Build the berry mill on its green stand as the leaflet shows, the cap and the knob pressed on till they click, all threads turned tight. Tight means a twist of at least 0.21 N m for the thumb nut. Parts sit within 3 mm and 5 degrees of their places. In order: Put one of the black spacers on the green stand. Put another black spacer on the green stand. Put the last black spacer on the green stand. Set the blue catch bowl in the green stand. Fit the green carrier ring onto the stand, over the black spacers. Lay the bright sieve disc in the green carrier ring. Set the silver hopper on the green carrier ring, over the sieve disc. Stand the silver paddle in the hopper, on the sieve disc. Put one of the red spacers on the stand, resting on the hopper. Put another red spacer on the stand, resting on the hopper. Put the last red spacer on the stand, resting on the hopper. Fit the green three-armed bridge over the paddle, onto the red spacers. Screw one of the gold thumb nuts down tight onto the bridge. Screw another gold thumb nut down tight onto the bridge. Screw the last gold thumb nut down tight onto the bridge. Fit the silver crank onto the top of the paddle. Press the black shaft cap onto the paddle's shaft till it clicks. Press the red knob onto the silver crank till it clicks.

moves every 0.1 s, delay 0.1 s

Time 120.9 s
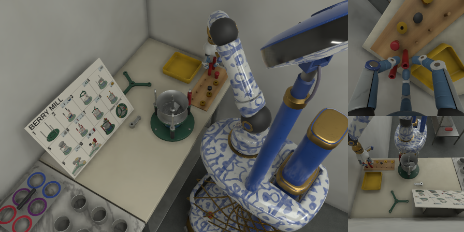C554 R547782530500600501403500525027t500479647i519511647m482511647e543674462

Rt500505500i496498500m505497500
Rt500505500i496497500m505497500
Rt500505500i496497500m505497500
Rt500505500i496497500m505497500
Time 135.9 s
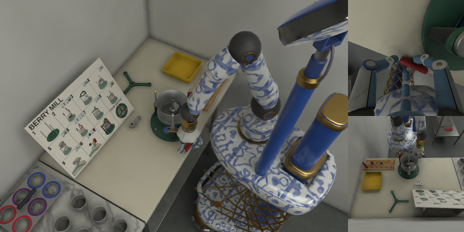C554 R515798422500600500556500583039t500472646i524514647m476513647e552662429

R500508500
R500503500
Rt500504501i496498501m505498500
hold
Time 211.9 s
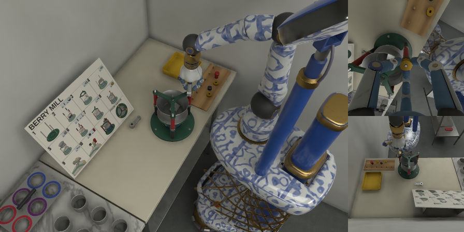C554 R518755467501600502576500435021t500482647i516510646m485510646e585654441

R500499500500553499500
R500499500500555499500
R501499500500555499500
R501499500500555500500m510491494
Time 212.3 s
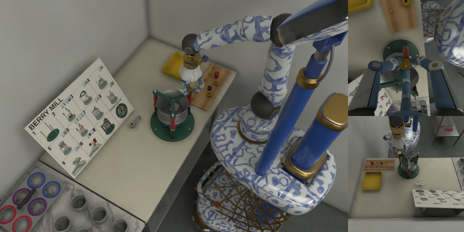C554 R518755467502600501509501400021t500481647i517509646m485510646e583654440

R501499500500555500500
R501499500500556499500
R501499500500556499500
R501499499500555500500
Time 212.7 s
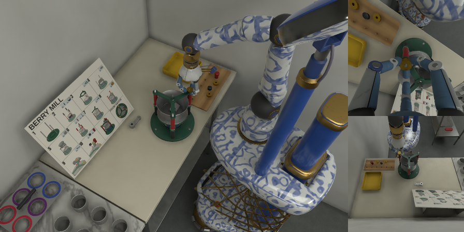C554 R518755468502600500426501432021t500481647i517510646m485509646e583654439

R501499499499555500500
R501499499499555500500
R501499499500555499500
R501499499500555499500i488490493m511490493
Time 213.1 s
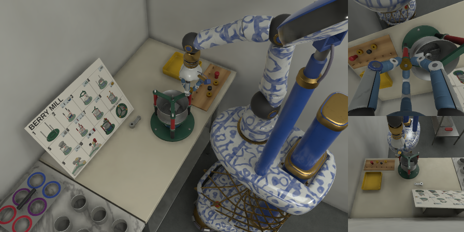C554 R518755468501600498400501507021t500481647i516510646m484510646e583654439

R501499498500556500500
R501499498500556500500
R501499498499555500500
R500499499499555500500
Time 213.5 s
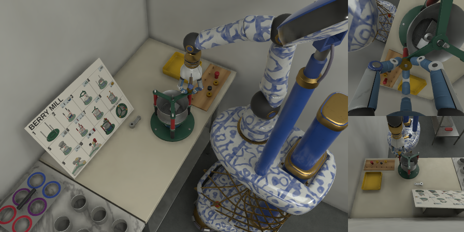C554 R518755468500600498430501571021t500482647i516510646m484509646e584654439

R500499498500555500500e505500504
R500499498500556500500
R500499498500555500500
R500499498500555500500
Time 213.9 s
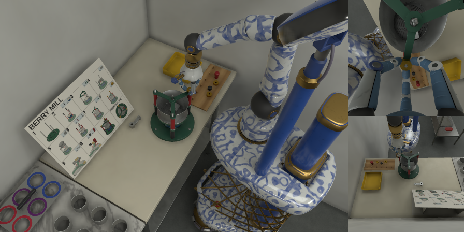C554 R518755467498600499504501600021t500482647i516510646m484510646e586654440

R499499499500555500500
R499499499500555500500
R499499499500555500500
R499499499500555500500
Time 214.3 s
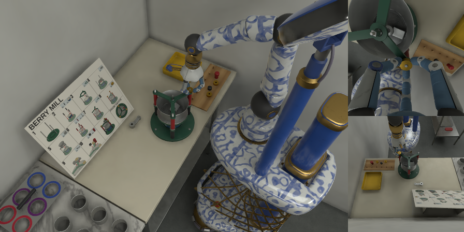C554 R518755467498600501575501566021t500482647i517510646m484510646e586654439

R499499499500556500500m510489494
R499499500500552500500t500509497i491492495m507492496
R499499500500533500500t500503499i497497499m502497499
R499499500500509500500t500499500i500501500m499500500
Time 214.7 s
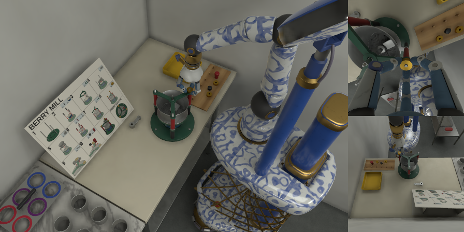C554 R518755467499600502600501493022t500481647i517510647m484510646e585654439

R499499500500480500500i501501500m499501500
R500500500500457500500t500498499i501501499m498501499
R500500500500446500500t500498499i502500499m498501499
R500500500500445500500t500494500i504502500m496502500
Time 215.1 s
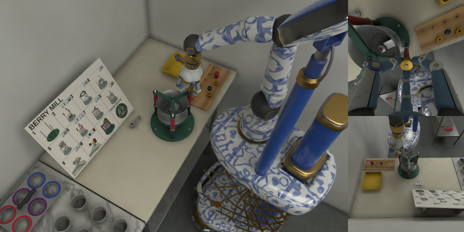C554 R518755467499600502595500532026t500479647i519512647m482511646e585654439

R500499500500445501500t500495500i504501500m496502500e503500504
R501500500500445501500t500497500i502501500
R501500500500445500500i501500500m498501501
R500500500500445500500
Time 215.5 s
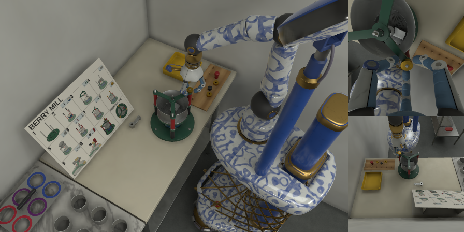C554 R518755467498600500541501591035t500474647i522513646m479513646e586654440

R500500500500445500500
R501500500500445500500
R500500500500445500500
R499499500500444500500
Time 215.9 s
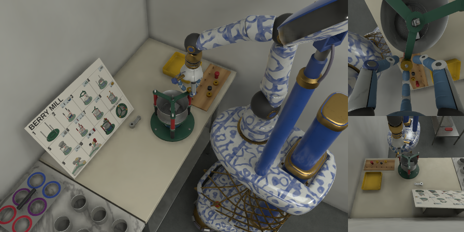C554 R518755467499600499462501592036t500474647i522513646m478513647e585654440

R500499500500444500500
R501500501500445500500
R500500501500445500500
R500500500500445500500
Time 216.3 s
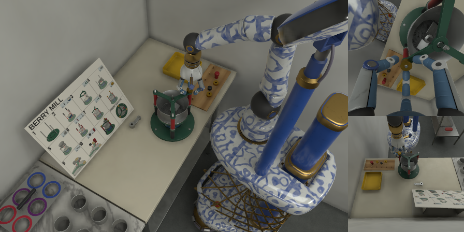C554 R518755467500600498406501535036t500474647i522513646m478513647e584654439

R500500500500446500500
R500500500500445500500
R500500500500445501500
R500500500500445501500
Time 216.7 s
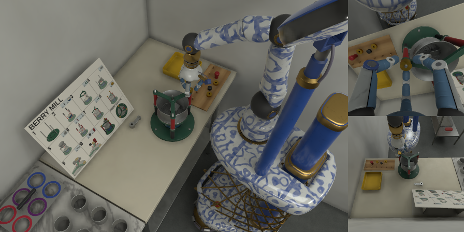C554 R518755467502600499415501447036t500474647i522513646m478513647e583654439

R500500500500445500500
R499500500500444500500
R499500500500444500500
R500500500500445500500t500503500i498499500m504500499e504501504
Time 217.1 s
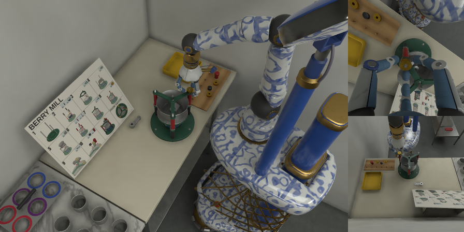C554 R518755468502600500471501404036t500474647i522513646m475510647e583654439

R501500498500445501500t500505500i496498500m508501500
R501500498500444501500t500505500
R500500500500445500500t500505500i496498500m505498500
R500500500500449500500t500499500i496498500m505497500
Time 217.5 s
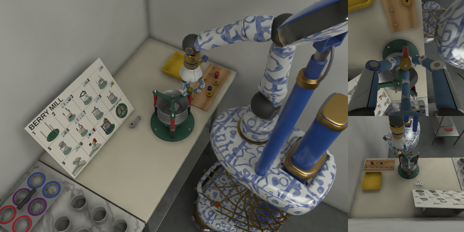C554 R518755467501600501551501414027t500479647i519511646m481510647e584654440

R500500500500468500500t500498500i496497500m505498500
R500500500500488501500i501499500m503499500
Rt500506498i496496497m505498497
R500500501500500500500t500510497i491493495m509495495
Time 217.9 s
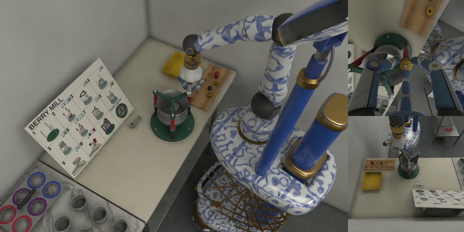C554 R518755467500600502580501440024t500478647i518512647m484509647e585654441

Rm509495495
R500499500t500508497i490493495m510495494
hold
R500499500500504500500t500509496i489492494m512494494
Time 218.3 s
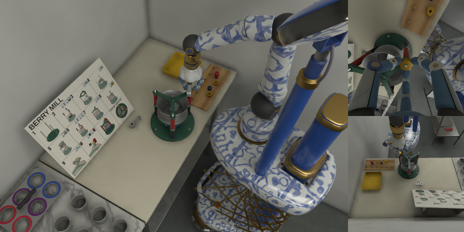C554 R518755467500600502580501439022t500480646i517511646m485509646e585654441

R500499500500523500500t500511495i487491493m513493493
R500499501500543500500
R500499501500553499500t500511495i485491492m513491492
R501499501500555499500t500513494i483490491m515490491
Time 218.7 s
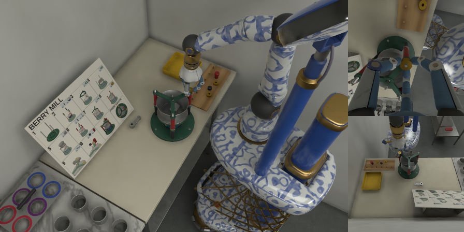C554 R518755467501600502547501412022t500481646i517511646m486509646e584654440

R501499500500555499500t500514494i482490490m517488490
R501499500500555500500t500515493i481489489m517488489
R501499500500555500500m518488489
R502499500500555500500i482489490
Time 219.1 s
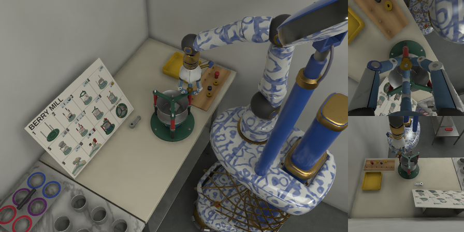C554 R518755467502600500468501405021t500481646i516511646m485509646e583654439

R501499500499555499500
R502499500499555499500
R502499499500555500500
R502499499500555500500
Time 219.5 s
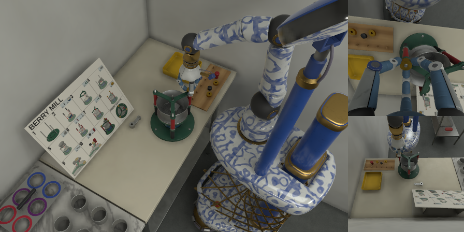C554 R518756468502600499409501458021t500481646i515511646m485509646e583654439

R501499499499555500500
R501499498499555499500
R501499498500555499500
R501499498500555500500m517488489
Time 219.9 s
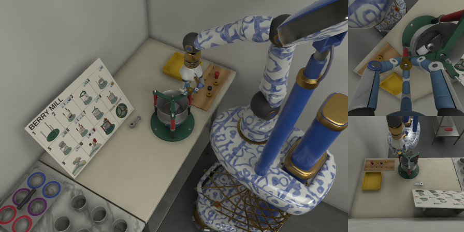C554 R518756468500600498407501537021t500481646i515511646m485509646e583654439

R501499498500555500500
R500499498499556500500e504499504
R500499498499556500500
R500499498500555500500
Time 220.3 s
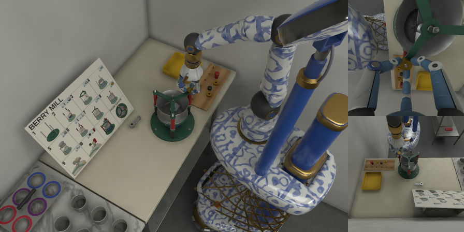C554 R518756468498600498474501596021t500482646i516510646m486511646e585654440

R499499498500555499500i481491489m516485489
R499499498500556500500
R499499498500556500500i479493489m514483489
R499499499500556500500i479494489m513482490
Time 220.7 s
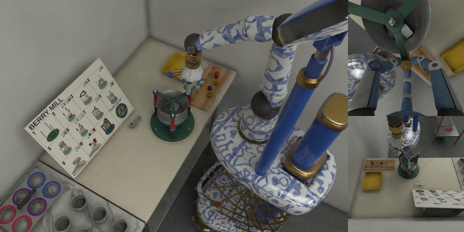C554 R518756467498600500543501590021t500482646i517509646m487512646e586654439

R499499499500555500500i478495489m513481489
R499499499500556500500
R499499500500556500500i478496489m511479490
R499499500500552500500
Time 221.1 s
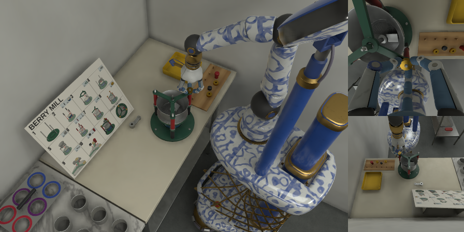C554 R518756467499600501598501521021t500481646i517508646m489514646e585654439

R499499500500533500500t500515493i478499490m508476490
R500499500500513500500t500512495i485495493m509482492
R499499498500503500500t500504499i496501499m503494498
Rt500499500i502502501m500499500
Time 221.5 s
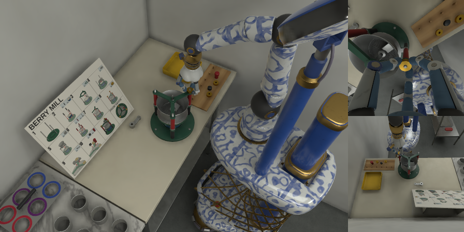C554 R518756468499600502600501492021t500481646i517506646m490516646e585654439

Ri502503501m498499500
Rt500498500i502503500m497499500
Rt500498500i502502500m497499500
Rt500495500i503503500m493500500
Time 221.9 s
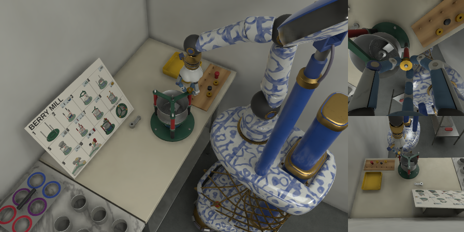C554 R518756467499600502600501491026t500479646i520508647m488517646e585654439

Rt500496500i503504500m492498500
Ri502503500m493497500
hold
Ri500501500m498498500
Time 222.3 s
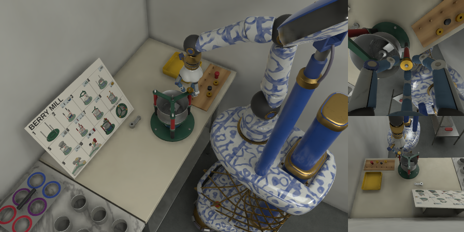C554 R518756467499600502600501492035t500475647i523512647m479514646e585654439

Rm498499500
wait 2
R502492502500496500500t500497500i502501500m498501500
R504484504500491500500
R509481509500483500500e517501508
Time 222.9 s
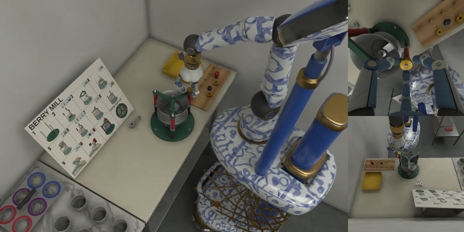C554 R518753468499600502600501496037t500473647i523513647m477513646e587654439

R512484513500475499500e517501510
R515490516500470499500
R517497518500468499500
R518506519500467499500
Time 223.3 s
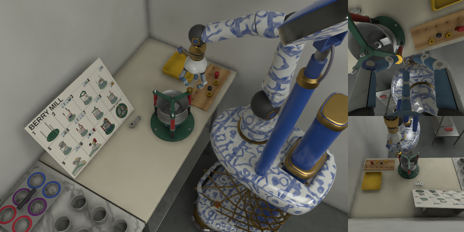C554 R524748473499600501595500533040t500472647i524514647m476514646e595654443

R519515520500466499500
R520524521500466500500
R521531522500466500500
R520536521500466500500
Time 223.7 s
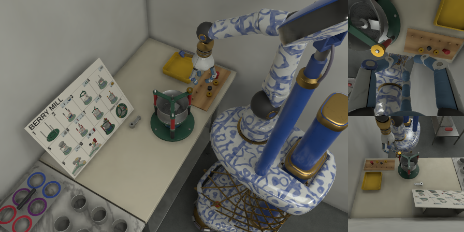C554 R534757483499600500562500578040t500472647i524514647m476514646e593654443

R518539519500467500500
R516541518501468500500
R515542518502470500500
R513541516501473500500
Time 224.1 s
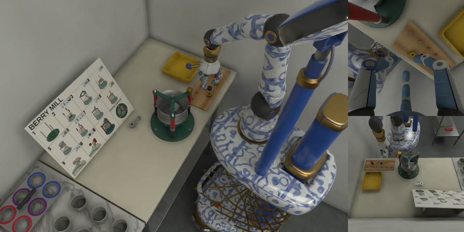C554 R540772490500600500525500597040t500472647i524514647m476514646e569656439

R511538513501477500500
R508531509501482501500
R506522506500486501500
R503511503
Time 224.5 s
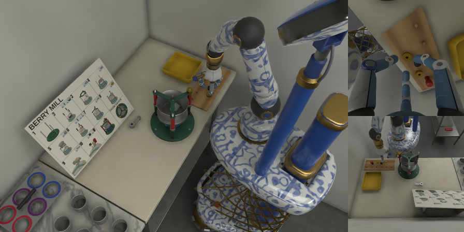C554 R545788495500600500495500600040t500472647i524514647m476514646e556661447

hold
R500500499
hold
R500501500
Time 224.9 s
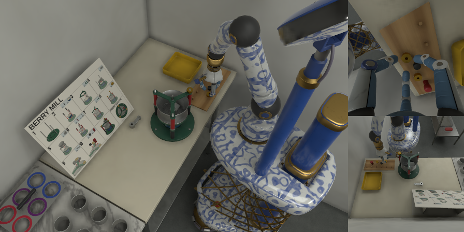C554 R545790495500600500491500600040t500472647i524514647m476514646e556662447

R499507501501499500500
R499514501
R499517501
R500515501
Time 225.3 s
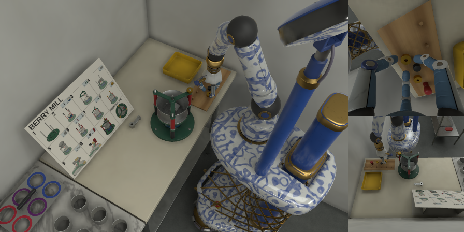C554 R545794496500600500490500600040t500472647i524514647m476514646e552664451

R500509500
hold
hold
Rt500503500i497499500m502499500
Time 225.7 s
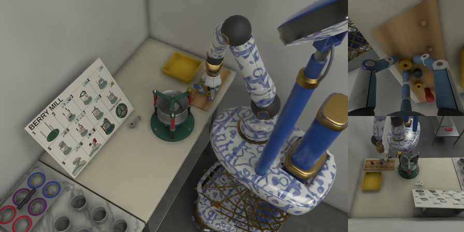C554 R545797496500600500490500600040t500472647i524514647m476514646e551665452

Rt500505500i495498500m503498500
Rt500505500m503498500
Rt500505500i495497500m503498500
Rt500505500i496497500m503498500
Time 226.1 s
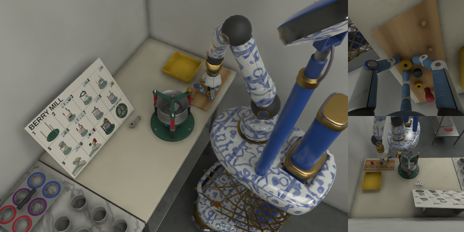C554 R545797496500600500490500600032t500477647i520512647m479512646e551665452

Rt500505500i496497500m504498500
Rt500505500i495497500m504498500
Rt500500499i499500500
Rt500503499i496498498m503498499
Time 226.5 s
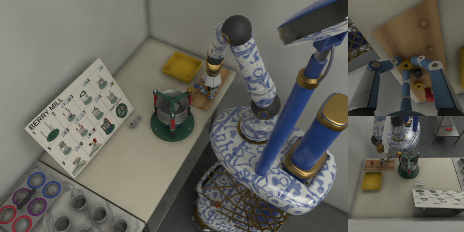C554 R545797496500600500490500600024t500481647i517510648m482511647e551665452

Rt500508496i490494494m509495495
Rt500513494i484490491m514492492
Rt500514494i483490491m516491492
hold
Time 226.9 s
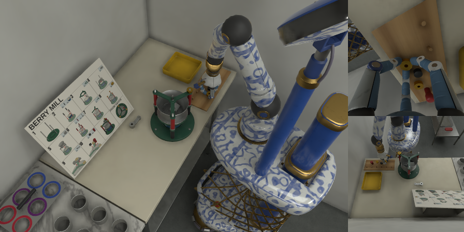C554 R545797496500600500490500600021t500482646i516509646m483510646e551665452

Rm515492493
Rt500512494i483489490
Rm515492492
hold
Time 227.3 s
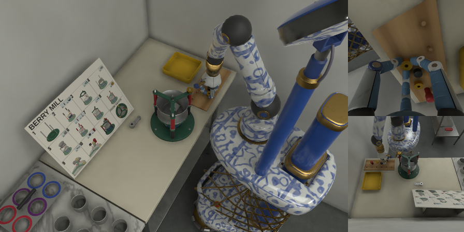C554 R545797496500600500490500600021t500482646i516510646m483510646e551665452

R500498500500499500500
R498491499500495500500
R495483498500489500500
R491476496500480500500
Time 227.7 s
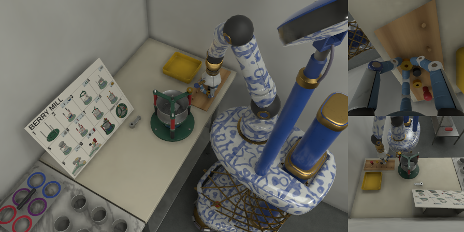C554 R543792495500600500479500598021t500482646i516510646m483510646e553663450

R487472494500472500500
R484469492500468500500
R482468491500465499500
R482469491500464499500
